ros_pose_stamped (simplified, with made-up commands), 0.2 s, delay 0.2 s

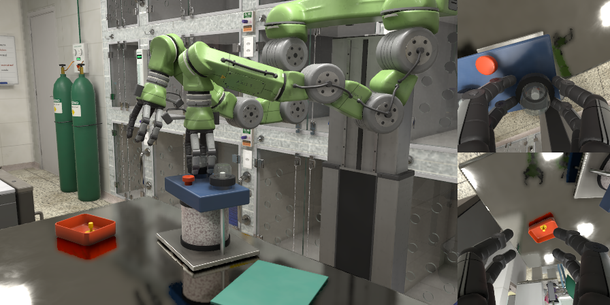R 552 -316 1138, 33 -8 -94, 24 97 0, 59, tips 18 -38 147, 18 37 147, -18 38 147, -18 -37 147. L 520 -98 1085, 0 0 -100, -48 -88 0, 53, tips 19 34 147, 18 -34 147, -18 -33 146, -18 33 147. Base. Camera 1164 696 1315, -67 -72 -19, -73 68 0
right_pose: {position: {x: 0.5523, y: -0.3155, z: 1.1382}, orientation: {x: 0.121, y: 0.977, z: -0.021, w: 0.172}}
right_gripper: {position: 0.0593}
right_thumb: {thumb_x: 0.0184, thumb_y: -0.0378, thumb_z: 0.1467}
right_index: {index_x: 0.0184, index_y: 0.0375, index_z: 0.1466}
right_middle: {middle_x: -0.0184, middle_y: 0.0380, middle_z: 0.1467}
right_ring: {ring_x: -0.0184, ring_y: -0.0374, ring_z: 0.1465}
left_pose: {position: {x: 0.5200, y: -0.0976, z: 1.0855}, orientation: {x: 0.969, y: -0.248, z: -0.001, w: 0.002}}
left_gripper: {position: 0.0528}
left_thumb: {thumb_x: 0.0191, thumb_y: 0.0344, thumb_z: 0.1465}
left_index: {index_x: 0.0184, index_y: -0.0343, index_z: 0.1468}
left_middle: {middle_x: -0.0184, middle_y: -0.0326, middle_z: 0.1464}
left_ring: {ring_x: -0.0184, ring_y: 0.0331, ring_z: 0.1466}
base: {forward: 0.0000, left: 0.0000, turn_left: 0.000}

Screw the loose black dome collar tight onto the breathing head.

right_pose: {position: {x: 0.5523, y: -0.3157, z: 1.1381}, orientation: {x: 0.121, y: 0.977, z: -0.021, w: 0.172}}
right_gripper: {position: 0.0598}
right_thumb: {thumb_x: 0.0184, thumb_y: -0.0380, thumb_z: 0.1468}
right_index: {index_x: 0.0184, index_y: 0.0378, index_z: 0.1466}
right_middle: {middle_x: -0.0184, middle_y: 0.0375, middle_z: 0.1466}
right_ring: {ring_x: -0.0184, ring_y: -0.0377, ring_z: 0.1465}
left_pose: {position: {x: 0.5202, y: -0.0982, z: 1.0850}, orientation: {x: 0.990, y: 0.142, z: -0.002, w: 0.001}}
left_gripper: {position: 0.0537}
left_thumb: {thumb_x: 0.0191, thumb_y: 0.0345, thumb_z: 0.1468}
left_index: {index_x: 0.0184, index_y: -0.0354, index_z: 0.1468}
left_middle: {middle_x: -0.0184, middle_y: -0.0352, middle_z: 0.1464}
left_ring: {ring_x: -0.0184, ring_y: 0.0344, ring_z: 0.1458}
